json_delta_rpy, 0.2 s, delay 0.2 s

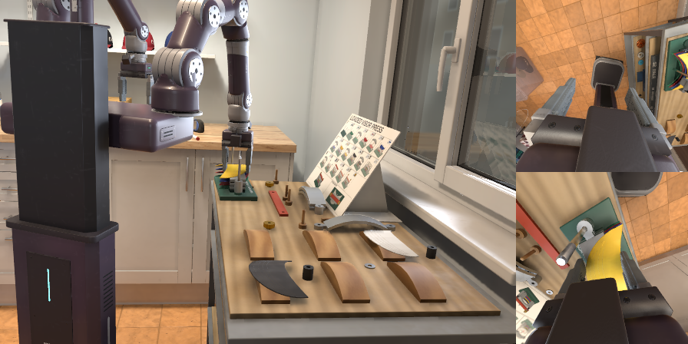R 382 -247 99, 1 0 -100, -17 99 -1, 65. L 393 130 289, 0 0 -100, 0 -100 0, 94. Base. Camera -1035 -738 455, 93 27 -24, 30 -95 6

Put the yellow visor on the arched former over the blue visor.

{"right": {"grip": 0.83}, "left": {"position": {"x": 0.1, "y": 0.4, "z": -0.1}}}
